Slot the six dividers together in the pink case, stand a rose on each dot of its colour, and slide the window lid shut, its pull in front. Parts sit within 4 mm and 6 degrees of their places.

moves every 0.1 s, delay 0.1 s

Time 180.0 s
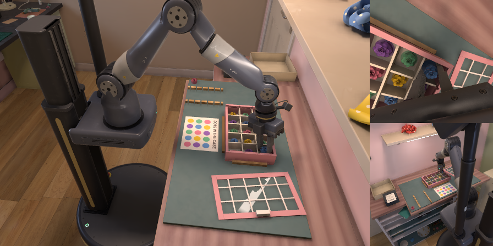C541 R570673411508599488562485423028e500566437

R499509499512500509500
R499506499507500506500
hold
hold
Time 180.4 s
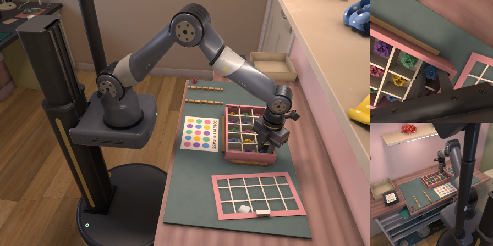C541 R570676410499600500563501422028e504571433

hold
R500500500
R500500500500500500503
hold
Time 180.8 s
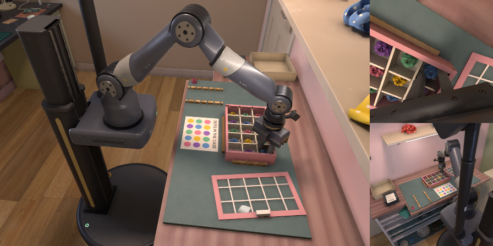C541 R570676410499600500563501422030e504571433

hold
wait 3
R499499500500500500497
hold
R499496500
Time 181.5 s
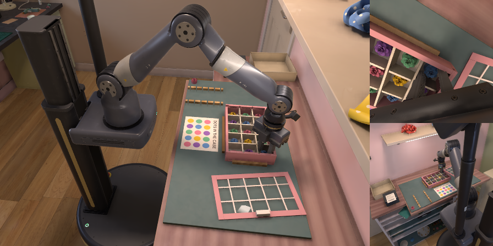C541 R570676410499600500563501422027e504571433

R499491500
R499484500
R499478500
R496477506500502499500
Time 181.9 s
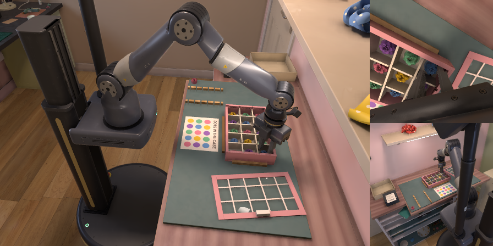C541 R570670410499600500563501422027e502569434

R491480516500506500500
R485486529500511500500
R480493540500515500500
R476497548500517500500
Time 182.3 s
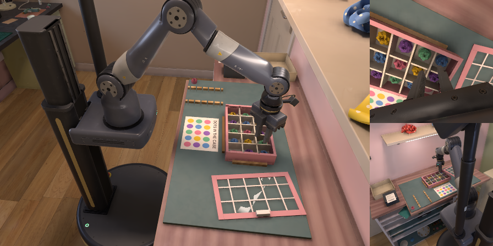C541 R564664422499600500550500414027e496561441

R475499549501518500500
R474499549501518500500
R474499549500518500500
R475499550500518500500
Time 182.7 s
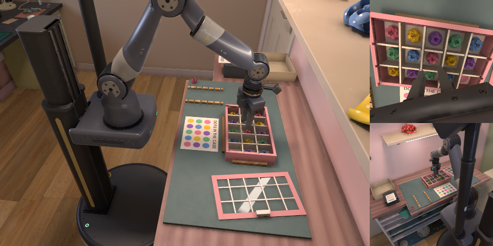C541 R554664443499600499526500403027e488554451

R475500550501518500500
R475500549501518500500
R475500550501519500500
R475499549501519500500
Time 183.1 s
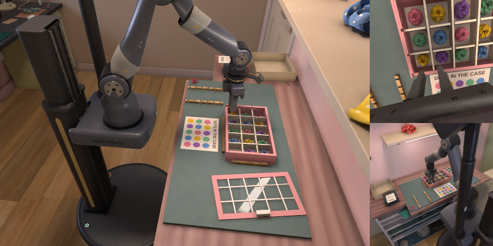C541 R544664465500600499499499400027e481550460

R475499549501518501500
R475499550500518501500
R476500549500518500500
R476499550501519500500
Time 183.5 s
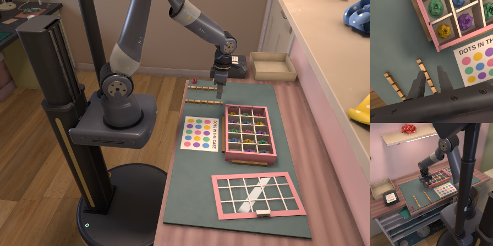C541 R533664487499600499472499404027e475548468

R475499548501519500500
R475500548501518500500
R475500549501518500500
R476499549501519500500
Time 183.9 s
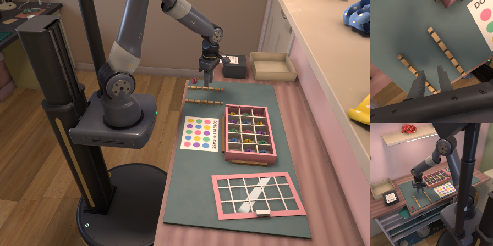C541 R523664508500600499447499415027e471548476

R476499549501519500500
R477503547501517501500
R479508543500516501500
R484513532500513500500
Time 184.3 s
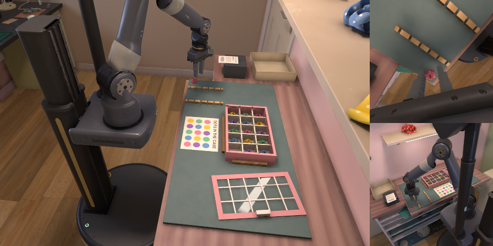C541 R513666528499600499426498432027e469550486

R491516517501507500500
R496513505
R499506501
hold
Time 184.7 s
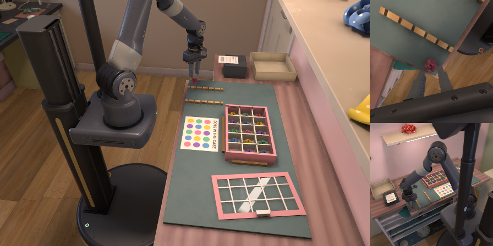C541 R511671533499600499422499437027e471552491

hold
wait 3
R500500498
hold
hold
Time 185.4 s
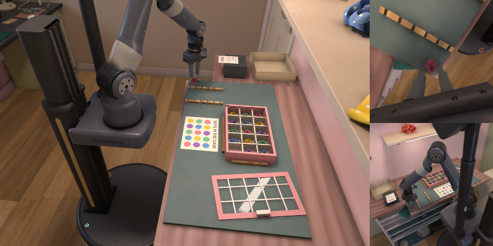C541 R511671533499600499422499437027e471552491

hold
R500507499500501500510
R500514499
R500517499
R499515499
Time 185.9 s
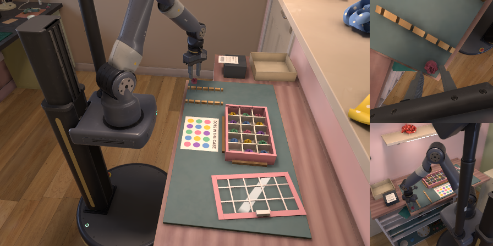C541 R511675533499600499422499438037e473554493

R499508499
hold
R500499499
hold
R500500499500500500489
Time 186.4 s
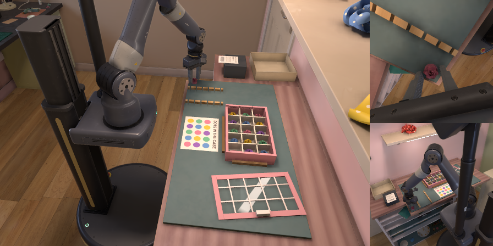C541 R511679533499600499422499438037e474555494

hold
hold
hold
R500497499
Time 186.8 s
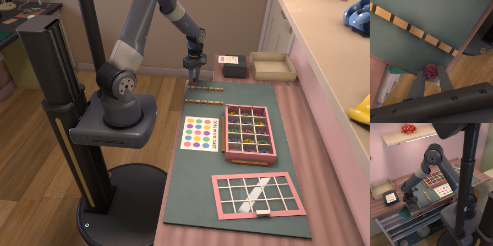C541 R511679533499600499422499438028e474555494

R500489499
R500480499
R501470493
R504465484499500500500
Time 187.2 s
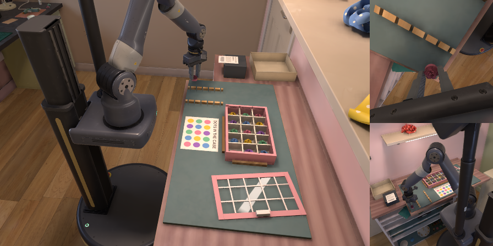C541 R511671532499600499422499437028e471552490

R508473467498500500500
R513486453497500501500
R515495446496500501500
R515498444496500501500
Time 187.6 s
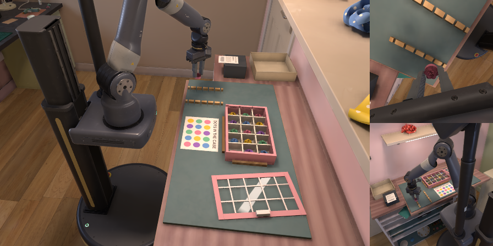C541 R516663514498600496422496438028e468547479

R515499444496500501500
R515500445496500500500
R516500444496500500500
R516500444495500500500
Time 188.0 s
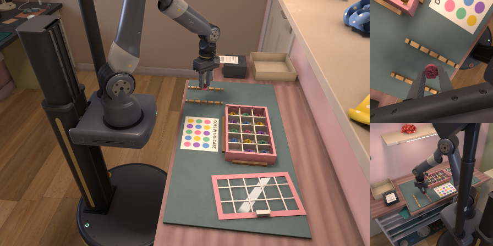C541 R522663491497600491422492438028e470546471

R516500444495499501500
R516500444496500501500
R516499444496500500500
R515499444495500500500
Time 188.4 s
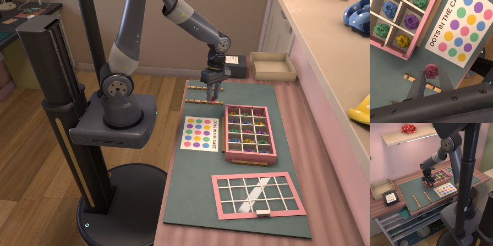C541 R529663467495599485422487438028e473546463

R516500444495500500500
R516500444496500501500
R516500443496500501500
R516500444496500500500
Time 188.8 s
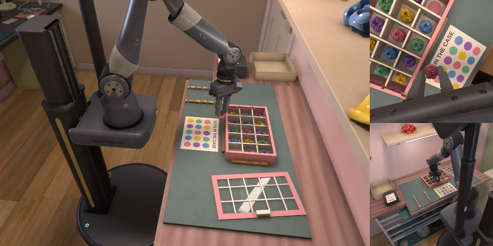C541 R536663443494598480422483439028e478548456

R516500445495499500500
R516501446495499500500
R514505449496500501500
R511510456497500500500
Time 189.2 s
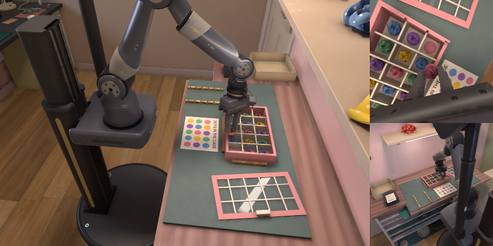C541 R542664420493596475423479440028e484552447

R506515472498500500500
R502516486
R500510495
hold
